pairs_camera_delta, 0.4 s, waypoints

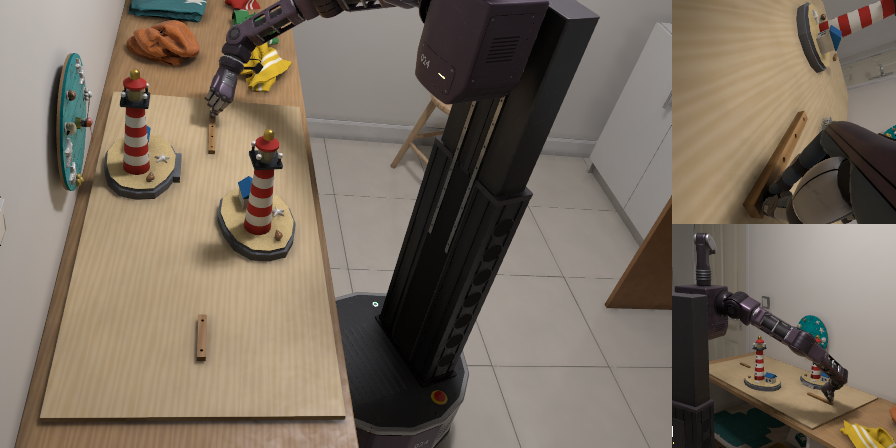R -318 -288 1805, -58 67 47, 16 66 -73, 0, tips 12 30 105, 14 44 106, 5 37 57, -8 34 52, -17 33 47. Base. Camera 1032, 17 -75 -64

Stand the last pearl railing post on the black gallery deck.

position x=+3 y=-12 z=-12 rotation rx=+0.1 ry=-0.4 rz=-0.4 thumb thumb_x=+1 thumb_y=+10 thumb_z=-3 index index_x=+1 index_y=-5 index_z=-2 middle middle_x=+0 middle_y=+0 middle_z=-1 ring ring_x=-1 ring_y=+0 ring_z=-2 little little_x=+0 little_y=+0 little_z=-2 | base forward=+0 left=+0 turn_left=+0.0
